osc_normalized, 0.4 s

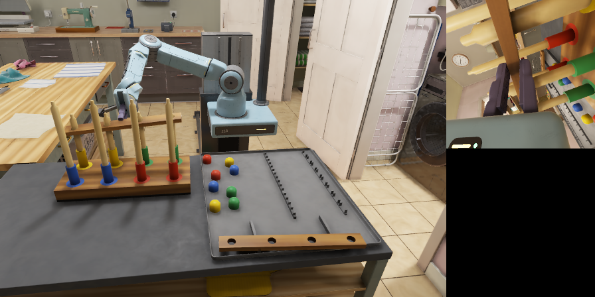R 503 -439 1055, 97 0 -25, -25 3 -97, 14. Base. Camera 1456 -220 1478, -86 11 -49, 12 99 1

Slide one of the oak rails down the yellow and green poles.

[0.000, 0.001, -0.363, -0.003, 0.000, 0.006, 1.00, 0.000, 0.000, 0.000]
